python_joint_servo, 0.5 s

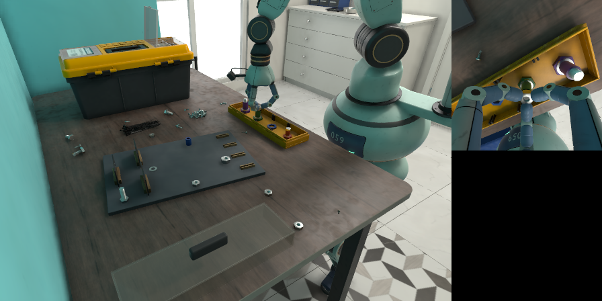R joints 36 11 134 15 27 103, 247 -196 47, -1 1 -100, -88 -48 1, 14, tips 0 -15 131, 13 8 132, -13 7 131. Torso joints 161. Base. Camera 835 505 453, -46 -71 -53, -83 55 -1
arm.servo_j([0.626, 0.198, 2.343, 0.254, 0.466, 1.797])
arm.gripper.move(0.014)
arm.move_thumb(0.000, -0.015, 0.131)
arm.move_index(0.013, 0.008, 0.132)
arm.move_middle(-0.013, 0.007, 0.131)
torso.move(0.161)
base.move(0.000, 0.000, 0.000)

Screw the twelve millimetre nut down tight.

arm.servo_j([0.624, 0.201, 2.341, 0.253, 0.465, 2.871])
arm.gripper.move(0.000)
arm.move_thumb(0.000, -0.013, 0.130)
arm.move_index(0.007, 0.005, 0.128)
arm.move_middle(-0.008, 0.004, 0.127)
